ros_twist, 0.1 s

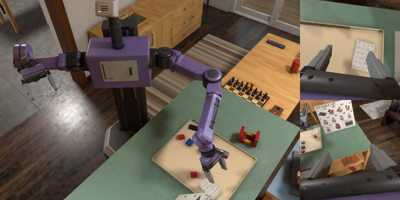R 410 -296 1198, 73 48 -48, 58 -81 7, 94. L 643 473 857, 38 36 -85, 68 -73 -1, 84. Camera 1225 213 2033, -67 -4 -74, 0 100 -5

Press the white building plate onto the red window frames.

right_twist: {linear: {x: 0.000, y: 0.000, z: 0.000}, angular: {x: 0.00, y: 0.00, z: 0.00}}
right_gripper: {position: 0.094}
left_twist: {linear: {x: 0.084, y: -0.059, z: -0.049}, angular: {x: 0.01, y: -0.05, z: -0.16}}
left_gripper: {position: 0.086}
